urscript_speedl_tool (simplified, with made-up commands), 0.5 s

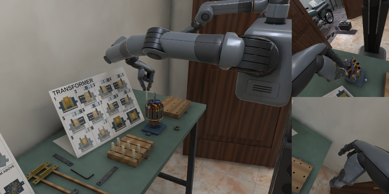R 210 387 1470, 0 100 0, -81 0 59, 50, tips 16 1 124, 28 91 126, 6 44 75, -13 40 66. L 3 488 1152, 3 97 -24, -94 -5 -33, 0, tips 16 -36 123, 24 -51 125, 6 -45 64, -14 -43 56. Base. Camera 704, 0 42 91, 100 0 0

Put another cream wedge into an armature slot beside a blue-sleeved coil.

right: speedl(in_tool([0.000, 0.000, 0.000, 0.00, 0.00, 0.00]), a=5)
right: rq_move(122)
right: set_thumb([0.000, 0.000, 0.000])
right: set_index([0.000, 0.000, 0.000])
right: set_middle([0.000, 0.000, 0.000])
right: set_ring([0.000, 0.000, 0.000])
left: speedl(in_tool([-0.005, -0.001, 0.025, 0.00, 0.00, 0.00]), a=5)
left: rq_move(255)
left: set_thumb([0.000, 0.000, 0.000])
left: set_index([0.000, 0.000, 0.000])
left: set_middle([0.000, 0.000, 0.000])
left: set_ring([0.000, 0.000, 0.000])
set_base([0.000, 0.000, 0.000])
